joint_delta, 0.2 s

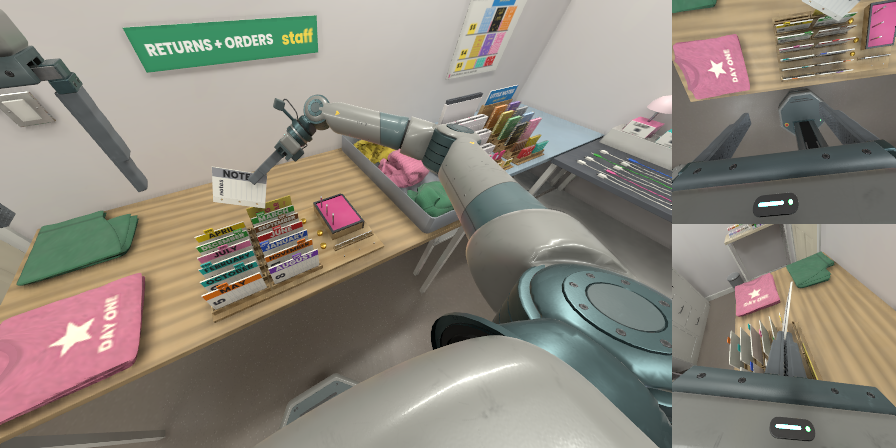R joints 78 39 -76 84 -58 57 -28, 704 -72 1063, 6 81 -58, 88 -32 -36, 3. L joints 122 37 -84 112 -56 102 -100, 461 154 1279, 0 0 -100, 0 -100 0, 128. Torso joints 741. Base. Camera 126 -37 1463, 59 -31 -75, -46 -89 0

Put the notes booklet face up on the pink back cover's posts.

R448598535553559480516497 B500500500
